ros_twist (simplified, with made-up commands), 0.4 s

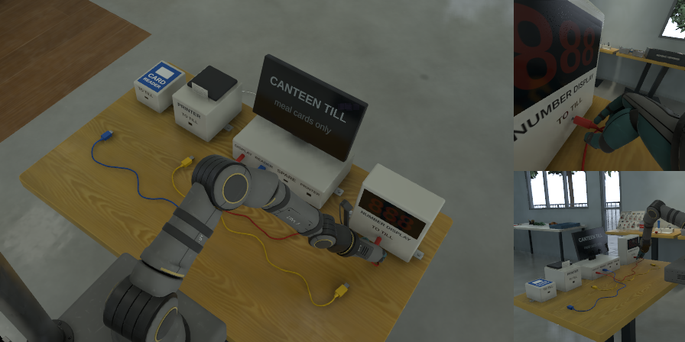R 571 -255 791, 58 0 -82, 0 -100 0, 11, tips 14 22 104, 13 55 105, 5 38 61. Base. Camera -124 -334 1913, 51 32 -80, 58 -82 4

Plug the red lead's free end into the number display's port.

twist: {linear: {x: -0.003, y: 0.000, z: 0.001}, angular: {x: 0.00, y: 0.00, z: 0.00}}
gripper: {position: 0.008}
thumb: {thumb_x: -0.001, thumb_y: 0.009, thumb_z: 0.001}
index: {index_x: 0.002, index_y: -0.005, index_z: -0.001}
middle: {middle_x: 0.000, middle_y: -0.003, middle_z: 0.002}
cmd_vel: {linear: {x: -0.001, y: 0.000}, angular: {z: -0.002}}
